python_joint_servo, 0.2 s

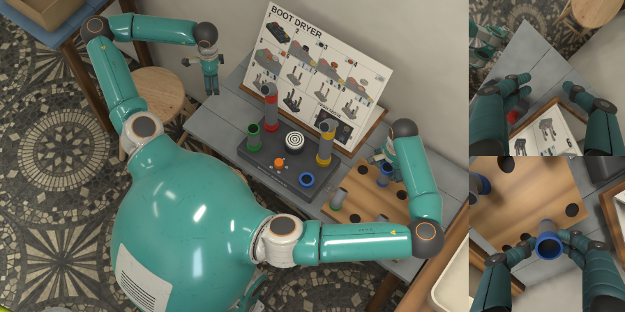R joints 97 81 -72 104 95 -84 -16, 502 -303 115, 0 0 -100, 48 88 0, 28, tips 0 -22 144, 12 23 146, -12 23 146. L joints 105 93 -76 125 -79 83 96, 412 288 152, 0 -1 -100, 76 65 -1, 50, tips 0 34 145, 12 -33 146, -12 -33 147. Torso joints 404. Base. Camera -291 -485 1701, 31 32 -89, 63 -77 -6
right.servo_j([1.693, 1.422, -1.251, 1.818, 1.665, -1.467, -0.283])
right.gripper.move(0.028)
right.move_thumb(0.000, -0.022, 0.144)
right.move_index(0.012, 0.023, 0.146)
right.move_middle(-0.012, 0.023, 0.146)
left.servo_j([1.834, 1.631, -1.334, 2.182, -1.375, 1.440, 1.674])
left.gripper.move(0.050)
left.move_thumb(0.000, 0.034, 0.145)
left.move_index(0.012, -0.033, 0.146)
left.move_middle(-0.012, -0.033, 0.147)
torso.move(0.404)
base.move(0.000, 0.000, 0.000)

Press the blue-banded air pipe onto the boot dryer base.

right.servo_j([1.749, 1.440, -1.212, 1.832, 1.714, -1.546, -0.269])
right.gripper.move(0.013)
right.move_thumb(0.000, 0.013, 0.126)
right.move_index(0.012, -0.006, 0.134)
right.move_middle(-0.012, -0.007, 0.133)
left.move_thumb(0.000, 0.035, 0.145)
